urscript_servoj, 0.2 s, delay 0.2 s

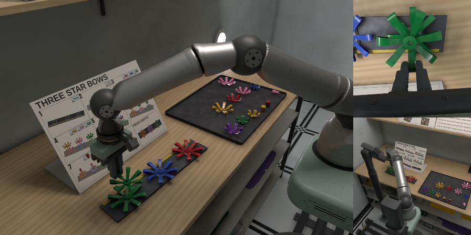R joints -38 59 12 54 -12 68 49, 542 474 889, 0 0 -100, 1 100 0, 12. Torso joints 495. Camera 50 863 1455, 49 -68 -53, -81 -59 0
servoj([-0.6621, 1.0223, 0.2160, 0.9478, -0.2012, 1.1879, 0.8578])
rq_move(228)
set_torso([0.495])

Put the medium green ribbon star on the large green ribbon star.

servoj([-0.6690, 1.0436, 0.2147, 0.9294, -0.2017, 1.1803, 0.8600])
rq_move(240)
